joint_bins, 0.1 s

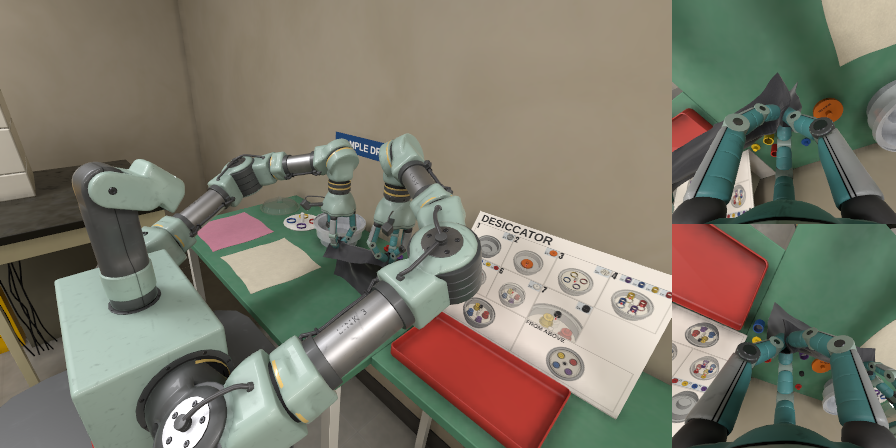R joints 117 17 -90 74 -115 132 102, 523 -74 215, 0 0 -100, 0 100 0, 4, tips 0 -2 147, 12 8 142, -11 9 148. L joints 111 23 -87 80 -120 130 102, 532 122 169, 0 -1 -100, 0 100 -1, 4, tips 0 5 148, 11 -6 148, -11 -6 147. Torso joints 246. Base. Camera -8 -481 616, 59 67 -44, 76 -65 3

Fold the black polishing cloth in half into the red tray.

128 127 128 127 128 128 128 8 128 128 128 128 128 128 128 128 128 128 128 128 128 128 128 128 0 128 128 128 128 128 128 128 128 128 128 128 128 128
